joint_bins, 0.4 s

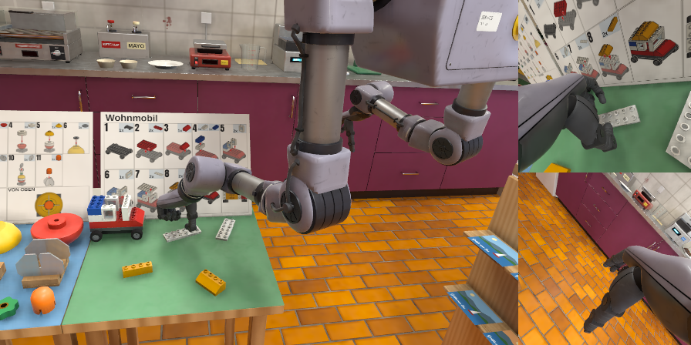R joints 1 9 101 8 -65 2, 491 -317 148, 0 0 -100, 100 0 0, 96, tips 15 -12 123, 26 105 124, 5 106 125, -16 106 122, -40 102 103. L joints -11 -1 89 -17 -44 27, 405 296 30, 0 0 -100, -95 -32 0, 23, tips 16 -20 109, 23 -73 110, 5 -43 74, -11 -40 66, -27 -37 60. Torso joints 563. Base. Camera -393 585 597, 76 -49 -43, -52 -85 7

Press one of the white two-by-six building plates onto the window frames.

128 128 128 128 128 128 255 128 128 128 128 128 128 128 128 128 128 128 128 128 128 128 132 129 104 121 147 138 61 128 128 128 128 128 128 128 128 128 128 128 128 128 128 128 128 128 128 128
